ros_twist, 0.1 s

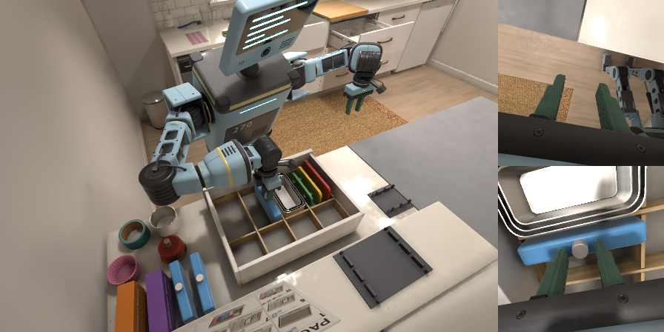R 405 -130 108, 0 0 -100, 99 -14 0, 34. L 300 390 196, 0 0 -100, -14 -99 0, 41. Base. Camera 825 -419 802, -60 32 -73, 52 85 -6

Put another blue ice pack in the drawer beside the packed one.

right_twist: {linear: {x: 0.065, y: -0.171, z: 0.077}, angular: {x: 0.00, y: 0.00, z: 0.00}}
right_gripper: {position: 0.044}
left_twist: {linear: {x: 0.000, y: 0.000, z: 0.000}, angular: {x: 0.00, y: 0.00, z: 0.00}}
left_gripper: {position: 0.041}
cmd_vel: {linear: {x: 0.000, y: 0.000}, angular: {z: 0.00}}
